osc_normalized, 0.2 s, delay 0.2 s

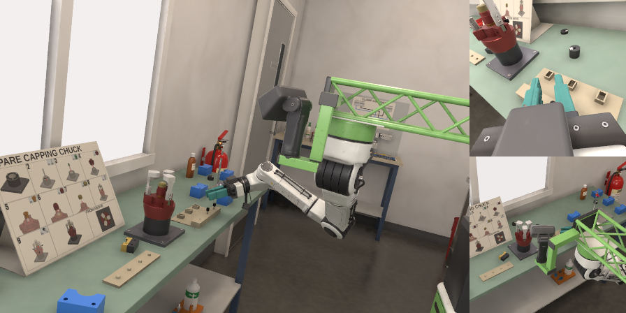R 784 -260 100, 72 61 -34, 64 -77 -1, 23. Base. Camera 296 1124 564, 28 -94 -20, -93 -32 17

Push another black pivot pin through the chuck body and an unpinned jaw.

[0.000, 0.002, -0.001, 0.000, 0.000, 0.000, 0.50, 0.000, 0.000, 0.000]
